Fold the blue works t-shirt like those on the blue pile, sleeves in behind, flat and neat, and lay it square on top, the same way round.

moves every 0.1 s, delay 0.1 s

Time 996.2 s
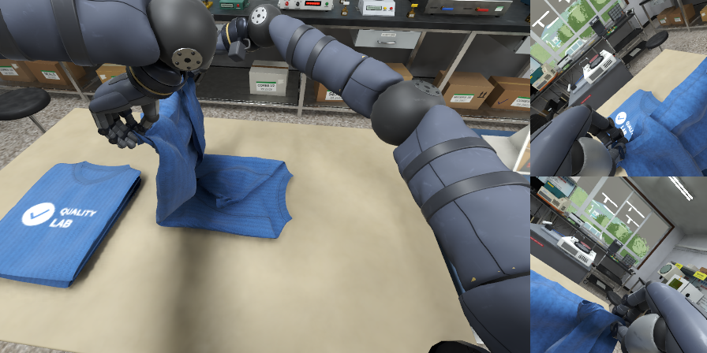C548 R454561394449585512417447520000t518551619i524559626m504555625r487551622l472552609e552546329 L446561339483598505595517474000t518447618i522437627m504444625r487450622l472448609e408503295 E493549

R498500499
hold
hold
hold
hold
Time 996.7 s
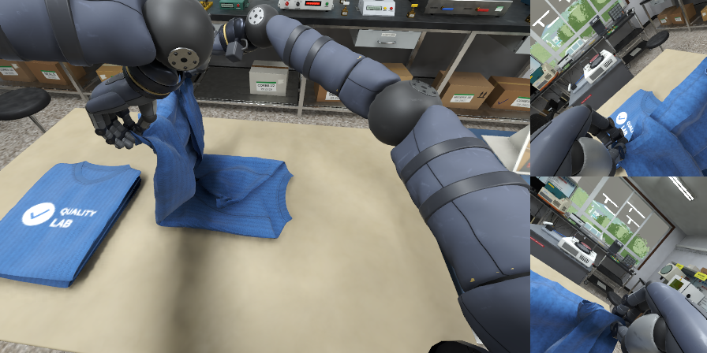C548 R453561394449585512417447519000t518551619i524559626m504555625r487551622l472552609e551546329 L445560338483598505595517474000t518447618i522437627m504444625r487450622l472448609e407503295 E493549

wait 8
R504502499 L504502499
R507505499 L507505499e509495501
R510507499 L510507499e513489499
R512508498500499500500 L512507498e516488499
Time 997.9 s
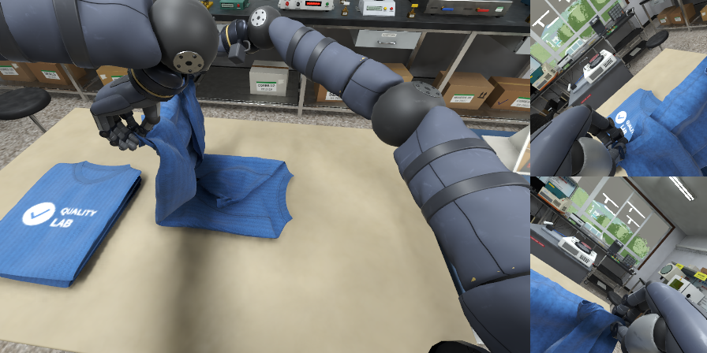C548 R455562394449585512417447519000t518551619i524559626m504555625r487551622l472552609e554546329 L447562338483598505595517474000t518447618i522437627m504444625r487450622l472448609e409502295 E493549

R513509498500499499500 L513509497e518489500
R514510498 L514510498500501500500e520489500
R515511498 L515511498e521490501
R516513498 L516512498e519496504
